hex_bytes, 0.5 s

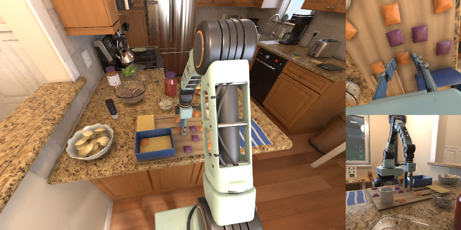R 60 595 521, -1 100 0, 16 0 -99, 56. Base. Camera 1552, 0 68 73, 100 0 0

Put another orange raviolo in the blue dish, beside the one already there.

8057FE86D80080080097A800800800
